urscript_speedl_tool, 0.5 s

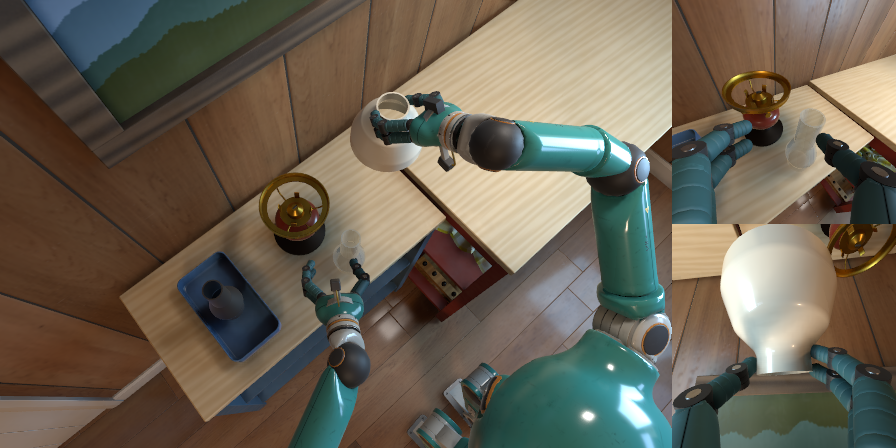R 107 697 481, -49 59 64, -79 0 -61, 54, tips 0 -36 145, 12 35 146, -12 35 147. L -4 920 255, -12 50 86, 99 0 14, 70, tips 0 44 146, 12 -43 147, -12 -43 147. Base. Camera 1147, 0 93 36, 100 0 0

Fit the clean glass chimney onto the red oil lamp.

speedl(in_tool([0.000, 0.000, 0.000, 0.00, 0.00, 0.00]), a=5) # right
rq_move(175) # right
set_thumb([0.000, 0.000, 0.000]) # right
set_index([0.000, 0.000, 0.000]) # right
set_middle([0.000, 0.000, 0.000]) # right
speedl(in_tool([0.009, 0.078, 0.015, -0.07, 0.00, 0.04]), a=5) # left
rq_move(113) # left
set_thumb([0.000, 0.000, 0.000]) # left
set_index([0.000, 0.000, 0.000]) # left
set_middle([0.000, 0.000, 0.000]) # left
set_base([0.000, 0.000, 0.000])
